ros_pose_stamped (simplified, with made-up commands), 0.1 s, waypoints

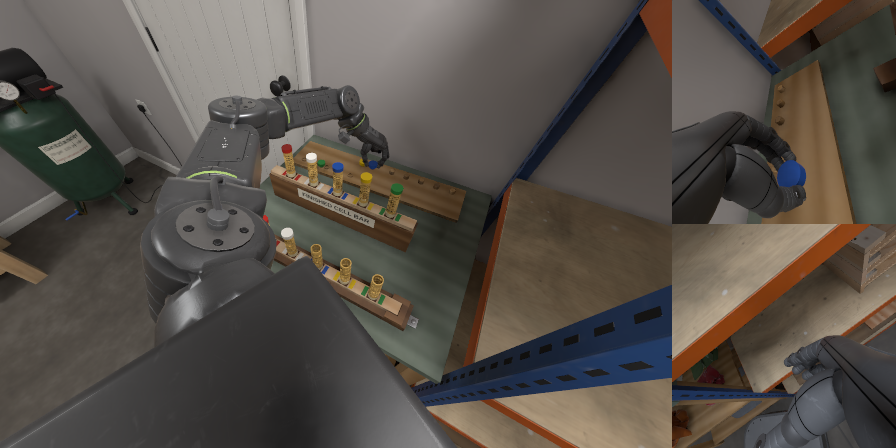R 264 -329 105, -14 87 -48, 76 -21 -62, 81, tips 13 -10 103, 18 89 104, 3 90 105, -11 90 102, -24 88 86. L 548 482 96, 0 0 -100, -78 62 0, 21, tips 13 -22 104, 20 -56 105, 6 -56 105, -8 -34 50, -17 -33 45. Base. Head 53 53. Camera 97 60 595, 36 49 -80, 80 -60 0
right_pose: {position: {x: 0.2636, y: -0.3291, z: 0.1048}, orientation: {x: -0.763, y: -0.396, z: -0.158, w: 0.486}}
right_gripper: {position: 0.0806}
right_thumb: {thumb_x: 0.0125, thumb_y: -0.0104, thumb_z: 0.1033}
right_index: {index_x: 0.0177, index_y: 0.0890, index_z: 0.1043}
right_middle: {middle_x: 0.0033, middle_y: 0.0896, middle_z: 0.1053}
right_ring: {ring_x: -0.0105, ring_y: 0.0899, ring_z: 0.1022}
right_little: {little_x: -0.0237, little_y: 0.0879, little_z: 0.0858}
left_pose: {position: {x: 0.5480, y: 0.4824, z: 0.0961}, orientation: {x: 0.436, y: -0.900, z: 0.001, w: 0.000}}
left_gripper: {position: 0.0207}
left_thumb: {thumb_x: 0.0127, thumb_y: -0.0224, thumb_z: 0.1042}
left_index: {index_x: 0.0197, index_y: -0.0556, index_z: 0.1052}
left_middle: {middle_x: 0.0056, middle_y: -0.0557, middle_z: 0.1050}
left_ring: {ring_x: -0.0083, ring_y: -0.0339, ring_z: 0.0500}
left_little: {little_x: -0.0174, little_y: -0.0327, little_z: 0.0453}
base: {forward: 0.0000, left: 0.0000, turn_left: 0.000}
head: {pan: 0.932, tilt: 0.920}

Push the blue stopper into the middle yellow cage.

right_pose: {position: {x: 0.2639, y: -0.3292, z: 0.1048}, orientation: {x: -0.763, y: -0.400, z: -0.155, w: 0.483}}
left_pose: {position: {x: 0.5144, y: 0.4657, z: 0.1792}, orientation: {x: 0.363, y: -0.932, z: 0.001, w: 0.000}}
left_gripper: {position: 0.0070}
left_thumb: {thumb_x: 0.0133, thumb_y: -0.0326, thumb_z: 0.1013}
left_index: {index_x: 0.0188, index_y: -0.0496, index_z: 0.1036}
left_middle: {middle_x: 0.0054, middle_y: -0.0512, middle_z: 0.1033}
left_ring: {ring_x: -0.0083, ring_y: -0.0349, ring_z: 0.0480}
left_little: {little_x: -0.0174, little_y: -0.0337, little_z: 0.0433}
base: {forward: -0.0004, left: 0.0007, turn_left: 0.000}
head: {pan: 0.928, tilt: 0.919}
